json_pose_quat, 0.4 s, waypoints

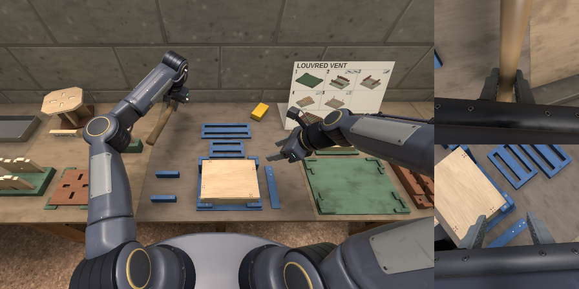R 406 -190 184, 31 44 -85, 82 -57 0, 60. L 675 194 130, 13 24 -96, 22 94 27, 22. Base. Head 0 53. Camera 48 -1 700, 60 0 -80, 0 -100 0
{"right": {"position": [0.406, -0.190, 0.184], "rotation": [0.128, -0.851, -0.445, -0.247], "gripper": 0.060}, "left": {"position": [0.675, 0.194, 0.130], "rotation": [0.050, 0.121, 0.983, 0.130], "gripper": 0.022}, "base": [0.000, 0.000, 0.000], "head": [-0.001, 0.930]}

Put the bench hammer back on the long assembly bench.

{"left": {"position": [0.700, 0.206, 0.102], "rotation": [0.079, 0.009, 0.997, 0.021], "gripper": 0.000}}
